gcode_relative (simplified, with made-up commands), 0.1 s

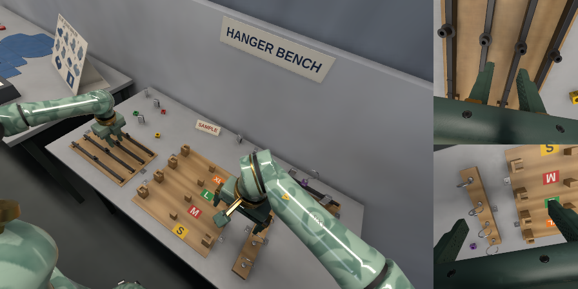R 460 -118 250, 0 0 -100, 0 100 0, 110. L 505 456 74, 0 0 -100, 100 0 0, 32. Base. Camera 237 -119 751, 59 26 -76, 54 -83 14

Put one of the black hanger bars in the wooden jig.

M100 (base) 10.2 0.3 0.0
